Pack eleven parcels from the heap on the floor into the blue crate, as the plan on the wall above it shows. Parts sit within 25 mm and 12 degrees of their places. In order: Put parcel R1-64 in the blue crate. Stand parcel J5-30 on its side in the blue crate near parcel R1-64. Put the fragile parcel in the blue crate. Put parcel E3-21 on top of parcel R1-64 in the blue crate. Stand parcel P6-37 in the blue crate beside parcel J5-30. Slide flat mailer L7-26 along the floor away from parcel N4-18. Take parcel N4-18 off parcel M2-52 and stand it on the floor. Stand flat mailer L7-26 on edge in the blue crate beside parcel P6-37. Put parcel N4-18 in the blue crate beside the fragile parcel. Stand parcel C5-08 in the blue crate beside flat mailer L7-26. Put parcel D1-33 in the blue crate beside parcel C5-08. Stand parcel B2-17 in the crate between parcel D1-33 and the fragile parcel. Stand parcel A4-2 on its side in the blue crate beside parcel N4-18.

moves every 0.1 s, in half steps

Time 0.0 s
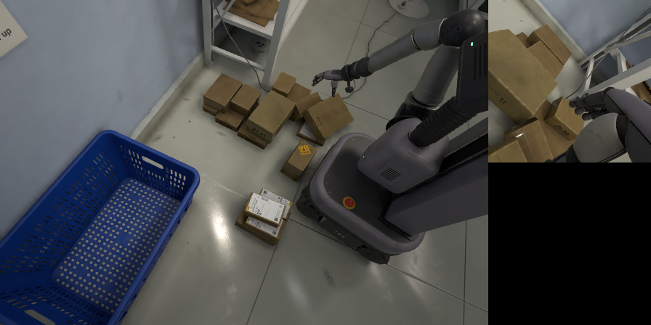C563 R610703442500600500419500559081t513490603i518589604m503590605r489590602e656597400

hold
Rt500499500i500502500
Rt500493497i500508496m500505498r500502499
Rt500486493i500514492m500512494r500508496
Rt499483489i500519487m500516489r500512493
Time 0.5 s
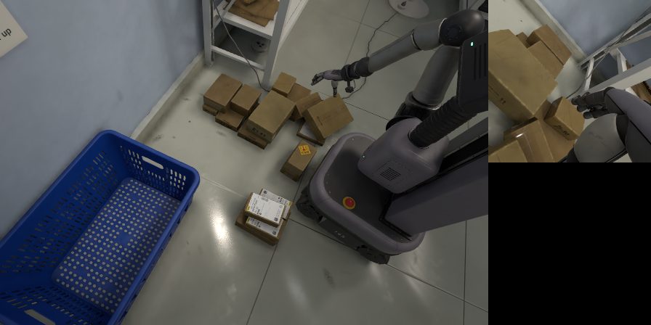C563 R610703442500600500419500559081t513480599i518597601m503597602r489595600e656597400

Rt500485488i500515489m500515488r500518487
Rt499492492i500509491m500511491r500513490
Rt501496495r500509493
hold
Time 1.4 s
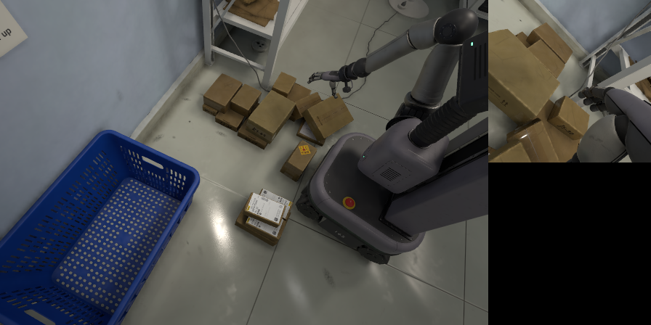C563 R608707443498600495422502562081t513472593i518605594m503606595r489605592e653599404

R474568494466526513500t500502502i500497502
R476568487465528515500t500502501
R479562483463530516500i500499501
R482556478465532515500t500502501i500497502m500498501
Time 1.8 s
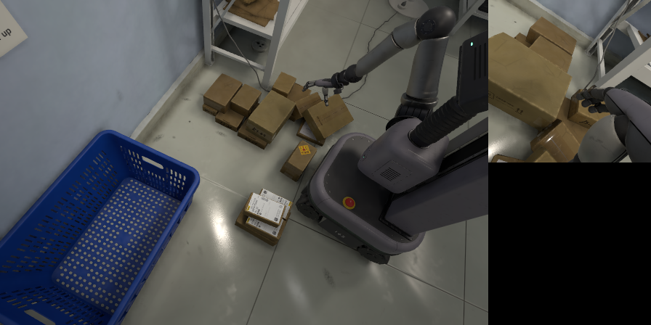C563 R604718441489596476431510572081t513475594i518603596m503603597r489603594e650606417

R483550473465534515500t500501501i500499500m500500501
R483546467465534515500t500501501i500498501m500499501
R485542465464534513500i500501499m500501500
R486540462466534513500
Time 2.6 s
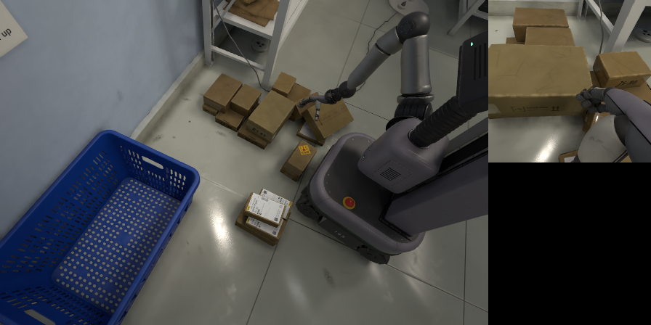C563 R598731429460578451460533585081t513477596i518602596m503603598r489603594e649620433

R486528469468538510500
R484526471469538510500
R483526475469538510500
R482526480469540510500
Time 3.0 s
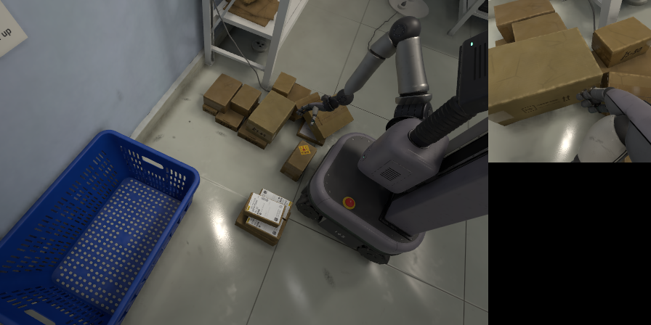C563 R595735424445566448476547585081t513477596i518603596m503603598r489603594e649627438

R482526486471540509500e496550526
R481524490471542509500e496550524
R482524492473542509500
R480522495474542511500
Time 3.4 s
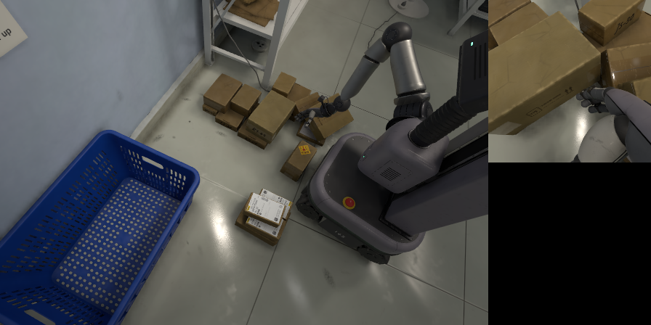C563 R592739422430554453492559580081t513477596i518603596m503603598r489603594e648635442

R481522497474542511500
R483522498474542511500
R484522500473542509500
R484522502473542509500
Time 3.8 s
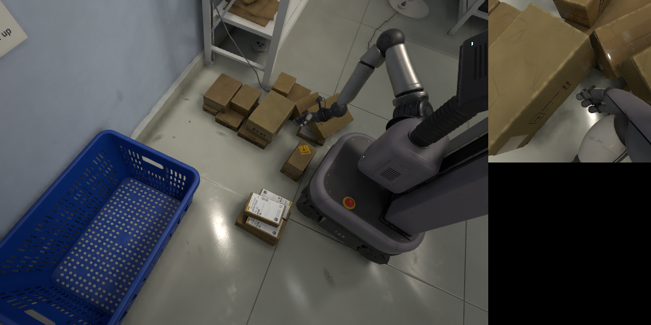C563 R588743422418544464507571570081t513477596i518603596m503603598r489603594e649644445

R484520504473542509500
R485518506476544510500
R487518505476544510500
R487518505476544510500
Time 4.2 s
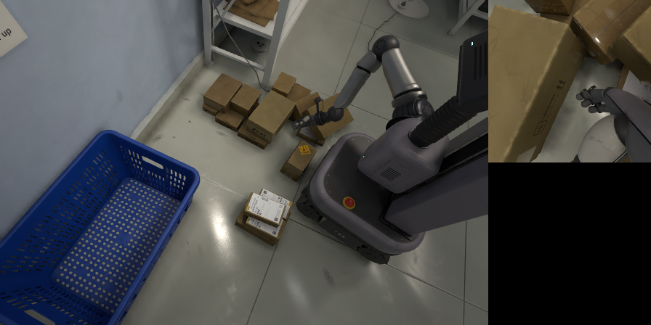C563 R585746423409535480518581556081t513477596i518603596m503603598r489603594e650652447

R487516505476542510500
R487516507476542512500
R489514505476542512500
R489514507477544514500
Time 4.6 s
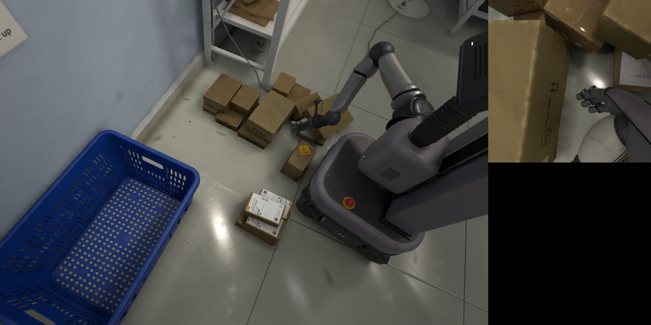C563 R583748425404527498524589539081t513477596i518603596m503603598r489603594e651659448

R489510507477544514500
R489510507477544516500
R489508507480542518500
R488508509482542519500
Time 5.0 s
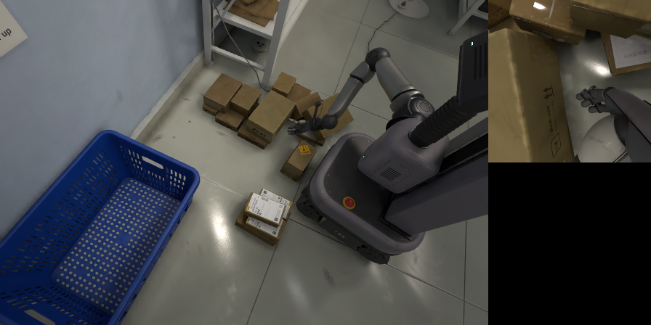C563 R581750427404520519524595521081t513477596i518603596m503603598r489603594e651666449

R489506507483542521500
R491504506483542521500
R495502503483542523500
R500502500483540523500
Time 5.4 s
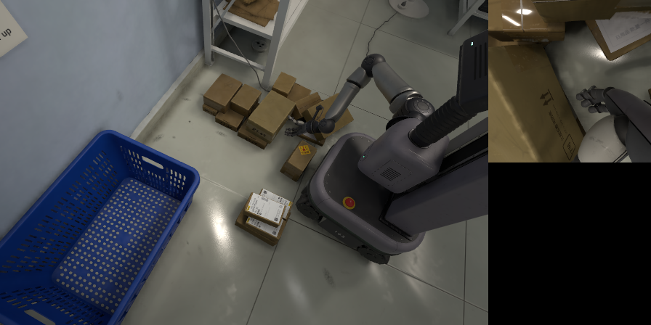C563 R580751429409512540516599507081t513477596i518603596m503603598r489603594e650673448

R505502495487536522500
R509502494490528519500
R509502494493520514500
hold
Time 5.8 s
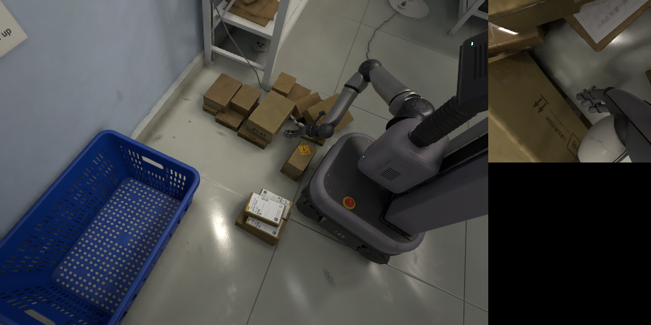C563 R581751428416505555505600498081t513477596i518603596m503603598r489603594e650678447

hold
hold
hold
R492512508
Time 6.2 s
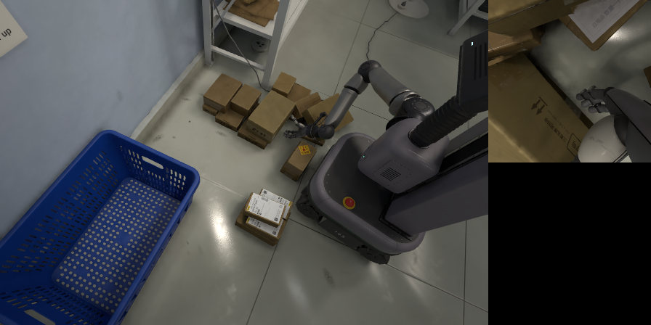C563 R581751428418504556503600497081t513477596i518603596m503603598r489603594e650679447

R484522517
R476522520
R474514521
R472506520
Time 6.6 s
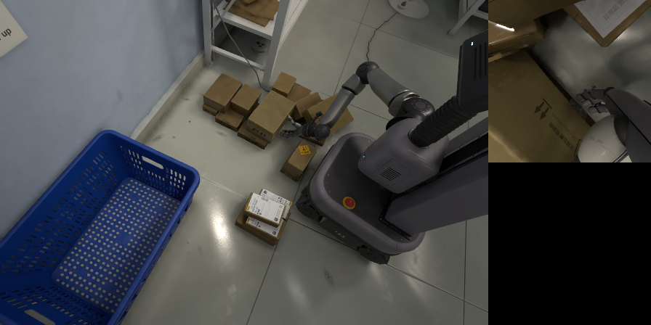C563 R578754431418504556503600498081t513477596i518603596m503603598r489603594e648680446

R474502519
R481500513
hold
hold
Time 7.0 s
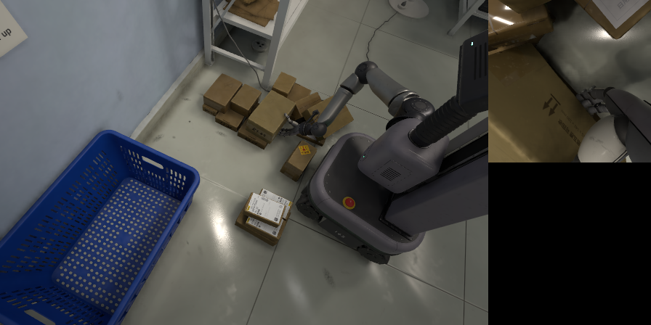C563 R575755433418504556503600498081t513477596i518603596m503603598r489603594e647679446

hold
hold
Rt500502502i500494504m500495503r500495503
Rt500505503i500493504m500494503r500494504
Ri500493504m500494504
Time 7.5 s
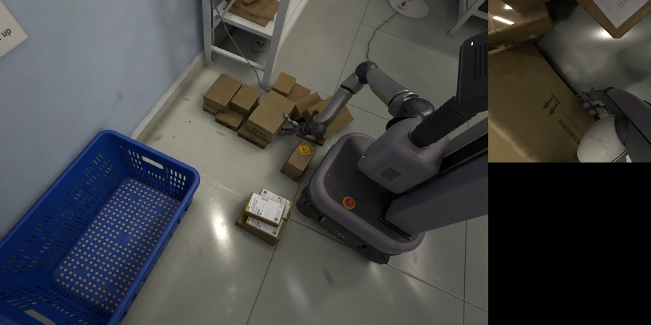C563 R575755433417504556503600497081t513479598i518598599m503598600r489598597e647679446

Ri500498501m500495503r500495503
Rt500499499m500495503r500495503
Rt500496498m500494503r500495503
Rt500503501i500496502m500498500r500499500
Rt500516506i500489504m500495500r500496501
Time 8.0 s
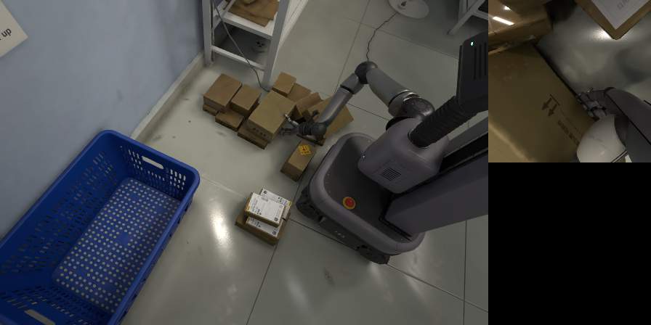C563 R575755433417505556504600497081t513481598i518597600m503594603r489595600e647679446

Rt501528508i500483505m500491501r500494502
Rt501528506i499481505m500489501r500495502
Rt501527505i499481505m500488502r500494502
Ri499481505m500487502r500493502
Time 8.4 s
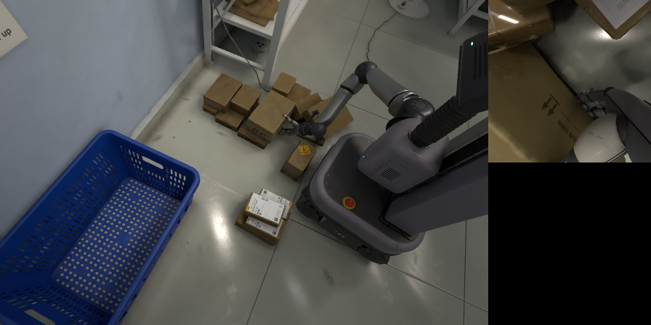C563 R575755433418504556504600498081t513486601i518595601m503594603r489594600e647679446

hold
Rr500494502
hold
hold
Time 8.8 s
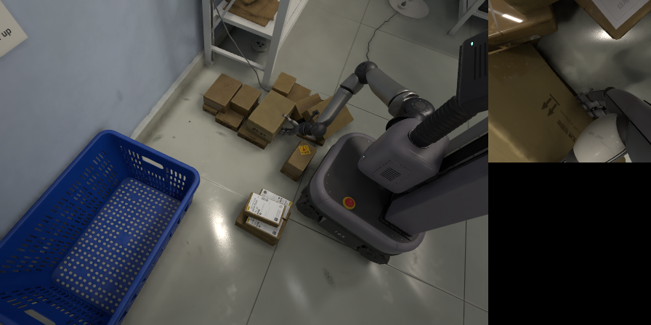C563 R575755433418505556504600498081t513486601i518594601m503593603r489594600e647679446

R494482500497500495500
R489466499491500490500
R487446497487500483500
R486430495482500480500
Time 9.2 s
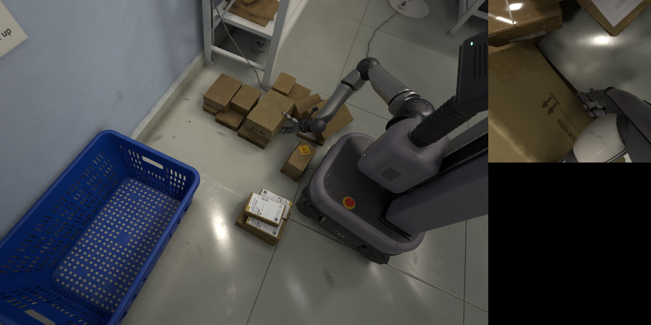C563 R574750433418513556511599493081t515487602i517596600m503594603r489595600e647675447

R486418495481500476500t499524504i500479506r500492502
R488408495481500476500
R490404494483500475500t496523503i500477506m501485502
R491398496484500477500
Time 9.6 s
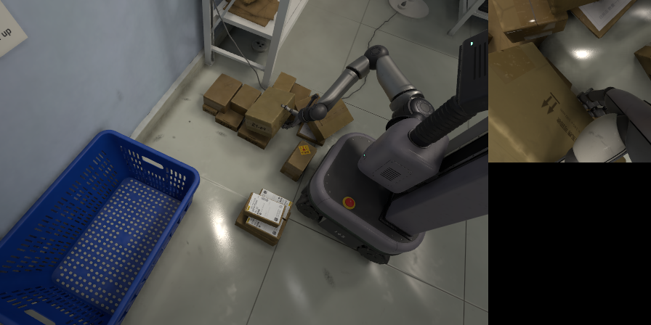C563 R572737432422532554527595482081t515487602i517596600m503595603r489595599e647662448

R491390498484498479500
R490380502487496483500t495522503r501493502
R489370513498486490500
R484364527506478500500
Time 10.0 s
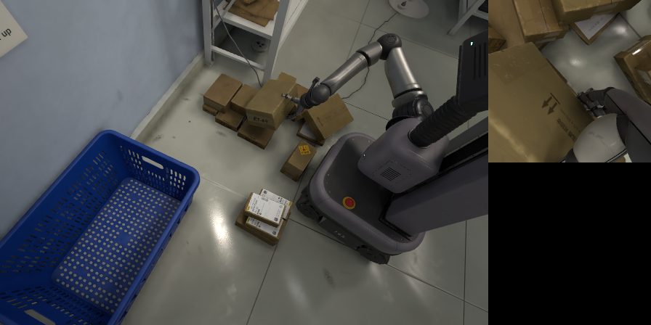C563 R570719433424544548537590477081t514487602i517596600m503595603r489595599e651649447

R481368538517472510500
R477376541525470518500
R476380535533472525500
R476382529536476528500t496521503i500477506m501484503
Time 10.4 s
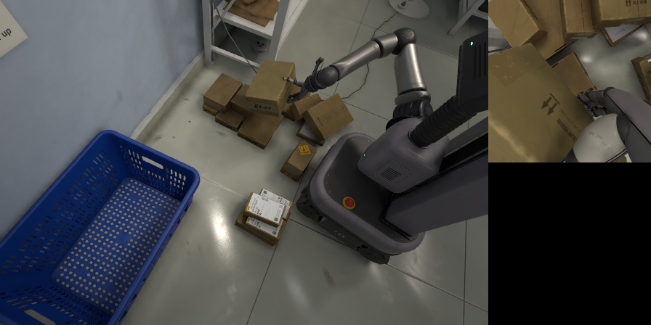C563 R566699439414531540532595495081t513487602i518596600m503595603r489595599e660642446

R480394519531482525500
R484412510524488521500
R491442504516492514500
hold
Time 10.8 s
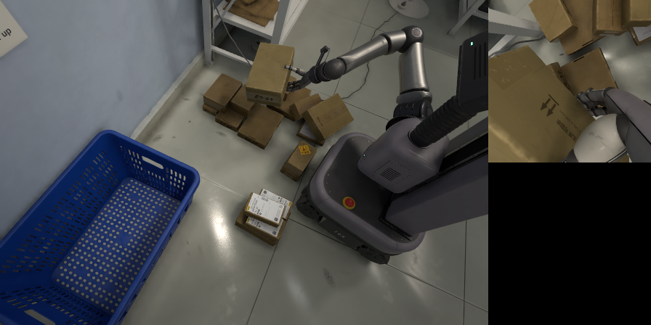C563 R564686441408518536523597509081t511487601i518596600m503595603r490596599e664639446

hold
Rt499520503r500491503
R500492500501500506500
hold
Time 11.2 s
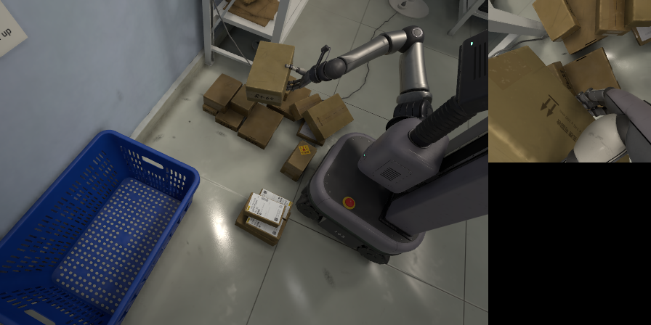C563 R564685441408517536522597510081t511487601i518596600m503595603r490596599e665639446

hold
R500496498t500519504i499477506
hold
hold
Rt501519503m500485502r500491503 B497502504
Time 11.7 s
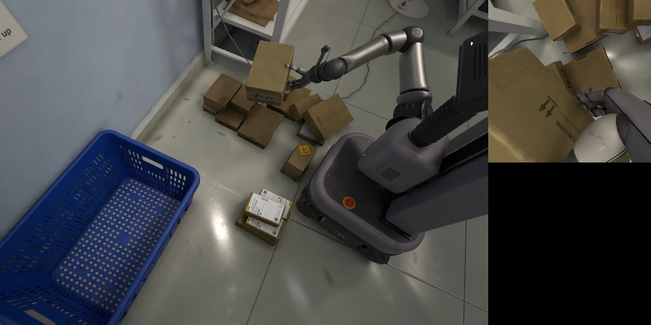C563 R563685441408516536521597510081t511485601i518594601m503593604r490594600e665639446

B487508517
B473516533
B461523547
B455527555
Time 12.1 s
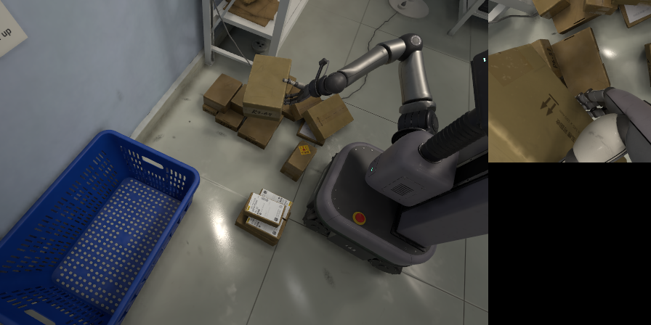C563 R558685416405516525520597512081t514486601i518595601m503593604r489593600e660639435

R501494498501500504500 B455527556
B460523550
B469517538
B482510522
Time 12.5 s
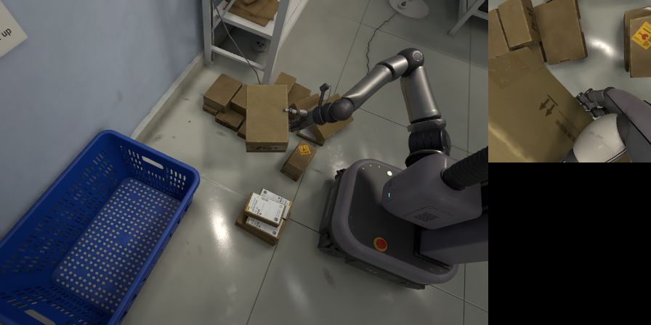C563 R557685385402516512518597515081t513486601i518595601m503593603r489594600e654639416

R500498502501500504500 B495505507
R499498502 B503507500
B505516499
B504526500
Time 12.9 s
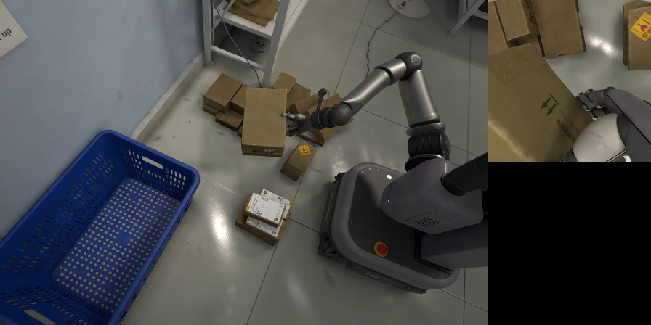C563 R554685381402516512517597515081t514486601i518595601m503593603r489594600e651639412

B505535500
Rt497519504i499478505r501491503 B506542500
B508549500
B509555500
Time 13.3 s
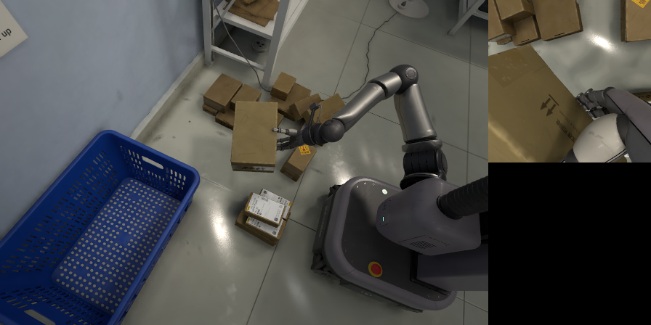C563 R544685364402516512517597515081t513485601i517594601m503593604r489593600e642639396

B510560500
B510563500
B510566500
B510567499
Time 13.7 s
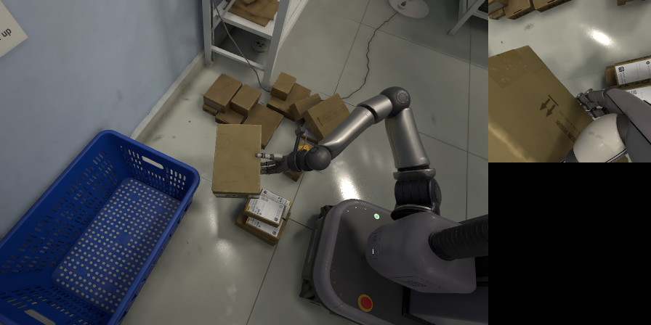C563 R529685339402516512517597515081t513485601i517594601m503593604r489593600e628639372

B511567499
B511566500
B510564500
B509560500
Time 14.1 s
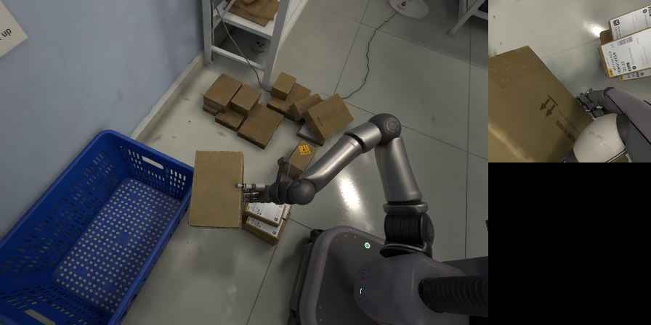C563 R514685314402516512517597515081t513485601i517594601m503593603r489593600e613639347

Rt498520504m501485502r501490503 B509555500
B508549500
B507543500
B506535500
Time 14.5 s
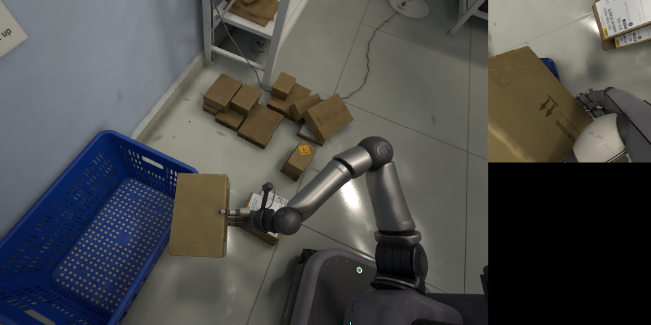C563 R503685296402516512517597515081t513485601i517594601m503593604r489593600e601639327

B505527500
B503518500
B501509500
B503506500
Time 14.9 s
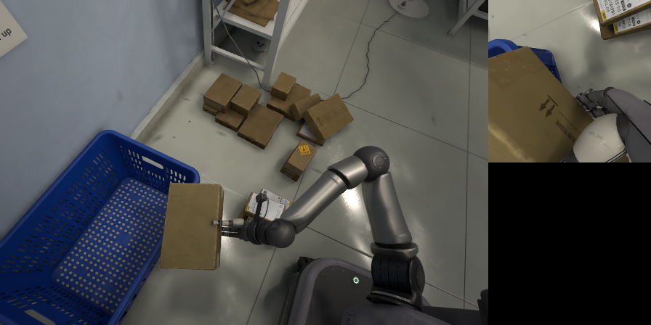C563 R499685290402516512517597515081t513485601i518594601m503593604r489593600e597639320

B512513500
B523525500
B530534500
B532537500
